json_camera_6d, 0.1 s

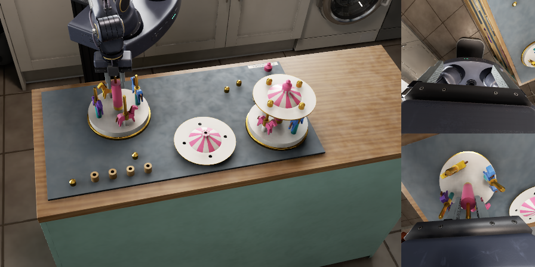R -271 -158 1571, -5 64 77, 99 -4 9, 31. L 23 -671 1680, -6 64 77, -42 68 -60, 110. Base. Camera 1276, 6 -64 -76
{"right": {"position": [-0.271, -0.158, 1.571], "rotation": [-0.089, -0.768, 0.635, 0.995, -0.038, 0.094], "gripper": 0.031}, "left": {"position": [0.023, -0.671, 1.680], "rotation": [0.903, 0.359, -0.234, -0.425, 0.679, -0.599], "gripper": 0.110}, "base": [0.000, 0.000, 0.000]}

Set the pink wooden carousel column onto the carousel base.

{"right": {"position": [-0.271, -0.156, 1.574], "rotation": [-0.089, -0.767, 0.636, 0.995, -0.038, 0.094], "gripper": 0.000}, "left": {"position": [0.023, -0.671, 1.680], "rotation": [0.904, 0.359, -0.235, -0.425, 0.678, -0.600], "gripper": 0.110}, "base": [0.000, 0.000, 0.000]}
